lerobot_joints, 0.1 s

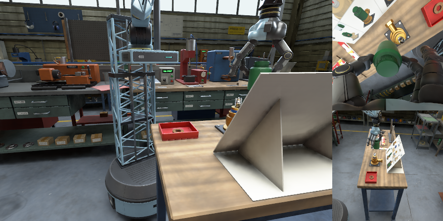R joints 23 54 52 90 -47 60 -161, 792 125 248, 1 0 -100, -92 -40 -1, 64, tips 0 -45 171, 30 95 177, 0 42 173, -30 95 176. Torso joints 673. Camera 1103 -518 287, -78 55 -29, 57 82 0
{"j1.pos": 22.6, "j2.pos": 53.7, "j3.pos": 51.9, "j4.pos": 89.6, "j5.pos": -47.4, "j6.pos": 60.0, "j7.pos": -160.9, "grip.pos": 42, "thumb_x.pos": 0.0, "thumb_y.pos": -45.0, "thumb_z.pos": 170.9, "index_x.pos": 30.3, "index_y.pos": 94.6, "index_z.pos": 176.6, "middle_x.pos": 0.0, "middle_y.pos": 42.5, "middle_z.pos": 173.2, "ring_x.pos": -30.3, "ring_y.pos": 94.8, "ring_z.pos": 176.0, "t1.pos": 672.7}

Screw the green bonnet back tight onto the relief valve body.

{"j1.pos": 26.5, "j2.pos": 52.3, "j3.pos": 53.3, "j4.pos": 93.7, "j5.pos": -47.8, "j6.pos": 59.1, "j7.pos": -165.9, "grip.pos": 33, "thumb_x.pos": 0.0, "thumb_y.pos": -23.5, "thumb_z.pos": 165.6, "index_x.pos": 30.3, "index_y.pos": 94.4, "index_z.pos": 176.7, "middle_x.pos": 0.0, "middle_y.pos": 10.3, "middle_z.pos": 163.7, "ring_x.pos": -30.3, "ring_y.pos": 95.2, "ring_z.pos": 175.8, "t1.pos": 672.8}
